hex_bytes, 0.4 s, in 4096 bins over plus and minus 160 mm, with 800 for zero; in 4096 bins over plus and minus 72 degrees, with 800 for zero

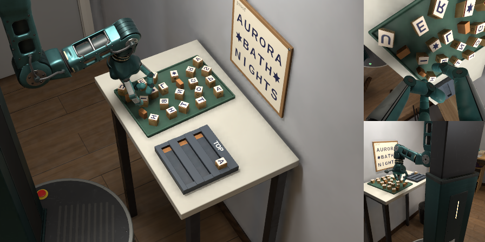R -155 1294 1264, 33 93 -14, 82 -36 -45, 40, tips 0 30 107, 24 14 152, -24 14 152. Base. Camera 1357, -2 74 67, 100 2 0

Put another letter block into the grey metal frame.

94140A6D984F827701BB4800800800800800800800800800800800800
